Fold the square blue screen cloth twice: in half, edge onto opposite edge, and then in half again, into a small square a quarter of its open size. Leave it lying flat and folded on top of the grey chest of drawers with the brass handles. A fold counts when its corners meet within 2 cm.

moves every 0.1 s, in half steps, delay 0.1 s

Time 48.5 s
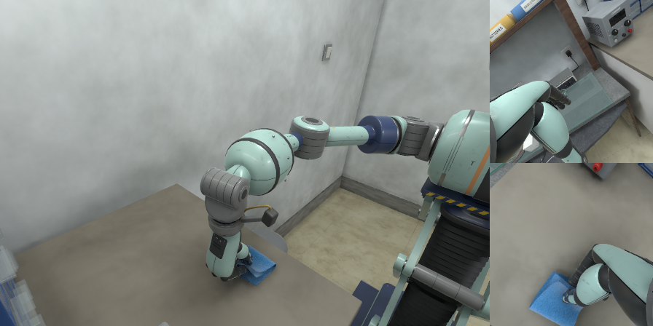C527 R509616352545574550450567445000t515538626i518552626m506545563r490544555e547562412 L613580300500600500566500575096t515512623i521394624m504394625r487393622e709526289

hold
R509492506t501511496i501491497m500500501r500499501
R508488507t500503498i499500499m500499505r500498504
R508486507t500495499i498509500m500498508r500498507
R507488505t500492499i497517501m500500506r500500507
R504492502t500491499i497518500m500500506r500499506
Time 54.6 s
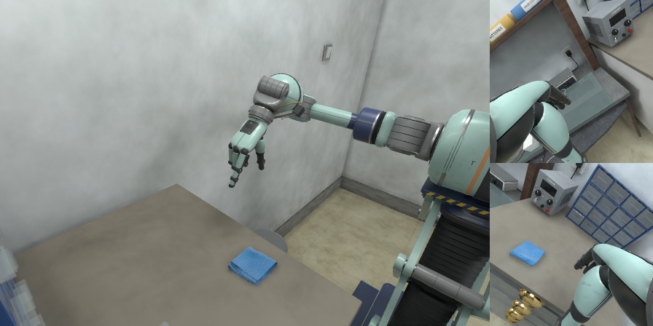C527 R508585399501600501435502424072t515488623i515605624m506543574r490540566e558565490 L613580299500600500566500575096t515512623i521394624m504394625r487393622e709526289

hold
hold
hold
hold
hold
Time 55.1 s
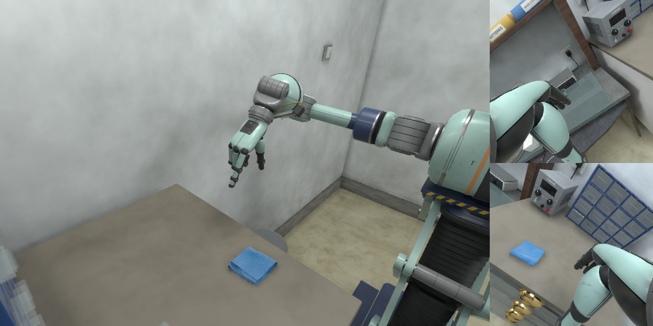C527 R508585399501600501435502424072t515488623i515605624m506543574r490540566e558565490 L613580300500600500566500575096t515512623i521394624m504394625r487393622e709526289

hold
hold
hold
hold
hold
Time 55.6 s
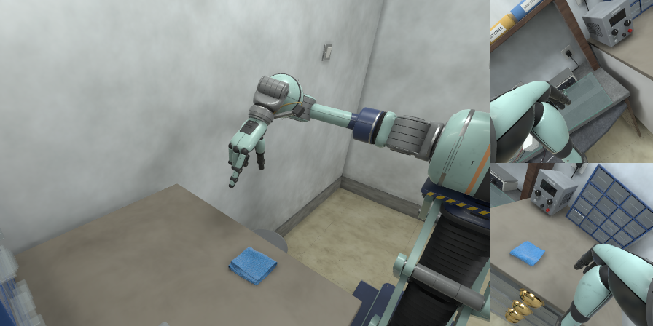C527 R508585399501600501435502424072t515488623i515605624m506543574r490540566e558565490 L613580300500600500566500575096t515512623i521394624m504394625r487393622e709526289

done
